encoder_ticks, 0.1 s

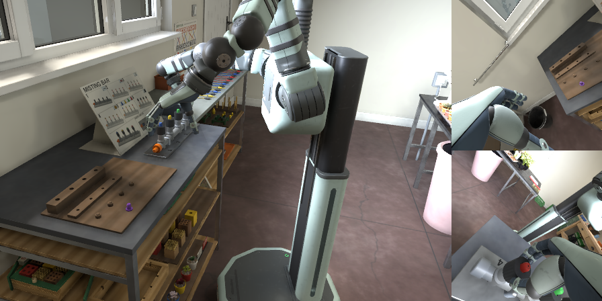R joints 97 27 -13 37 58 -103 121, 419 -494 113, -1 -1 -100, -83 55 0, 28, tips 12 19 104, 20 60 105, 5 59 104, -8 36 47. L joints 160 -14 -62 125 -56 -16 -18, 408 352 344, 0 0 -100, -100 0 0, 81, tips 13 10 103, 18 -89 104, 3 -89 105, -11 -90 102. Torso joints 710. Base. Camera 349 1122 662, -7 -90 -43, -100 6 5
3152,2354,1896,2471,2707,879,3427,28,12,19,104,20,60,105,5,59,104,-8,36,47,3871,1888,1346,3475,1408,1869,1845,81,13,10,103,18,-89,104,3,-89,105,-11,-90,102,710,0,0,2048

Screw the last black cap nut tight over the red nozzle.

3168,2357,1904,2492,2680,902,3450,13,13,24,103,20,57,104,5,57,103,-8,36,46,3871,1888,1346,3476,1408,1871,1843,81,13,10,103,18,-89,104,3,-89,105,-11,-90,102,711,0,0,2048
